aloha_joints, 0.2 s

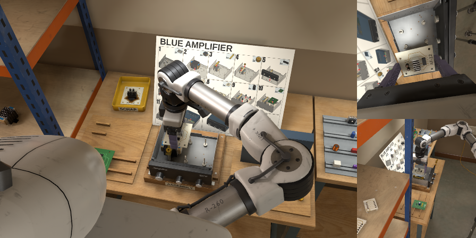R joints 60 103 -92 115 -79 83 -36, 687 -15 128, 0 1 -100, -100 0 0, 87. Torso joints 676. Base. Camera 75 -190 961, 61 17 -77, 21 -98 -4
[1.044, 1.801, -1.599, 1.999, -1.372, 1.444, -0.632, 0.79, 0.676, 0.000, 0.000, 0.000]

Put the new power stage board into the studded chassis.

[1.101, 1.799, -1.597, 2.008, -1.374, 1.448, -0.680, 0.74, 0.676, 0.000, 0.000, 0.000]
